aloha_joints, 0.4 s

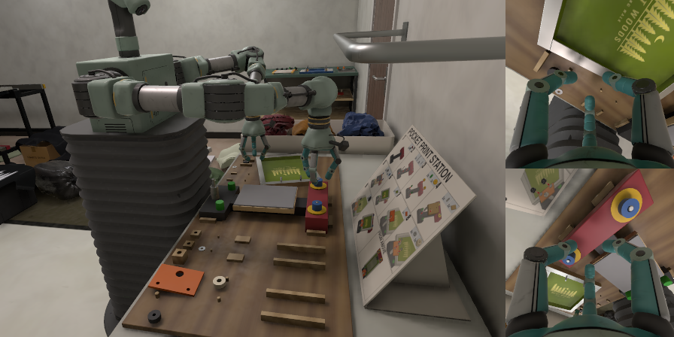R joints 90 13 -96 63 -119 102 1, 609 -76 126, 0 0 -100, -96 -29 0, 44, tips 0 -30 147, 26 15 146, -26 15 147. L joints 99 47 -121 133 -126 81 47, 357 215 72, 0 0 -100, 96 -28 0, 44, tips 0 30 147, 26 -15 147, -26 -15 146. Torso joints 330. Base. Camera 623 -947 521, -21 90 -39, 98 21 -6
[1.726, 0.824, -2.109, 2.315, -2.193, 1.409, 0.820, 0.31, 0.000, 0.030, 0.147, 0.026, -0.015, 0.147, -0.026, -0.015, 0.146, 1.568, 0.223, -1.674, 1.097, -2.085, 1.780, 0.021, 0.31, 0.000, -0.030, 0.147, 0.026, 0.015, 0.146, -0.026, 0.015, 0.147, 0.330, 0.000, 0.000, 0.000]

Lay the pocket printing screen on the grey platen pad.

[1.707, 0.837, -2.134, 2.335, -2.234, 1.393, 0.814, 0.31, 0.000, 0.031, 0.147, 0.026, -0.015, 0.146, -0.026, -0.015, 0.146, 1.546, -0.027, -1.688, 0.865, -2.060, 1.762, -0.158, 0.31, 0.000, -0.031, 0.147, 0.026, 0.015, 0.146, -0.026, 0.015, 0.147, 0.329, 0.000, 0.000, 0.000]
